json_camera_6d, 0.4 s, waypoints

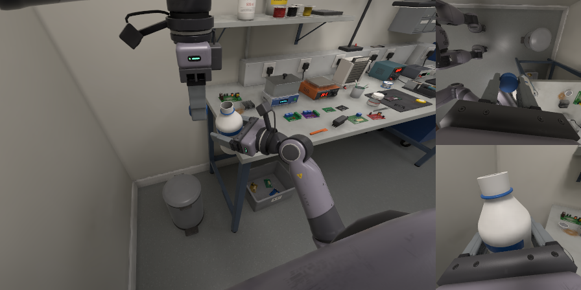R 19 -52 506, -75 -29 59, 60 -68 42, 76. L -41 -75 349, 0 74 67, -15 -67 73, 36. Camera 1320, 0 -74 -68
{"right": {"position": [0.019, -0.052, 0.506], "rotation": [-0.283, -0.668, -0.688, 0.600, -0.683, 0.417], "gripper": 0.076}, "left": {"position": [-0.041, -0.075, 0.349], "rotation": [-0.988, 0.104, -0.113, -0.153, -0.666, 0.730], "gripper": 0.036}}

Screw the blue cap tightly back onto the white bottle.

{"right": {"position": [-0.038, 0.020, 0.485], "rotation": [-0.148, -0.778, -0.611, 0.564, -0.574, 0.594], "gripper": 0.067}, "left": {"position": [-0.041, -0.066, 0.357], "rotation": [-0.988, 0.104, -0.112, -0.153, -0.667, 0.729], "gripper": 0.027}}
